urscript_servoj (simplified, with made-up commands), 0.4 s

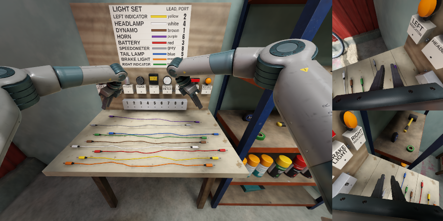R joints 118 12 -116 76 -85 102 -52, 713 -193 145, 14 -55 -82, -97 -25 1, 23. L joints 112 30 -111 75 -102 98 -65, 760 375 115, 18 54 -82, 96 -26 4, 22. Torso joints 520. Base. Camera 146 0 449, 86 -1 -51, -1 -100 0
right: servoj([2.0623, 0.2181, -2.0313, 1.3192, -1.4854, 1.7831, -0.8992])
right: rq_move(210)
left: servoj([1.9500, 0.5286, -1.9459, 1.3097, -1.7764, 1.7175, -1.1387])
left: rq_move(211)
set_torso([0.520])
set_base([0.000, 0.000, 0.0000])

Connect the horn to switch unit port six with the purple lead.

right: servoj([1.9169, 0.1303, -2.0774, 1.0290, -1.4474, 1.8340, -0.7519])
left: servoj([1.8221, 0.4131, -1.9614, 1.0352, -1.7972, 1.6655, -1.1070])
set_base([0.000, 0.000, -0.0001])
